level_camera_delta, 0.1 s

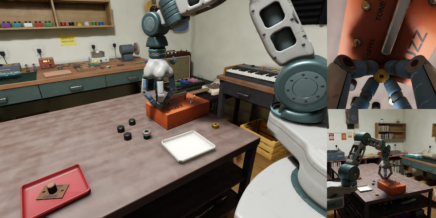R -22 254 648, 0 100 0, 14 0 -99, 20, tips 0 -20 157, 20 0 157, 0 19 157, -19 0 157. Base. Camera 1222, -1 41 91, 100 3 0

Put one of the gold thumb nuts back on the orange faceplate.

R500504500500500500485t500507497i488500494m500488495r512500495
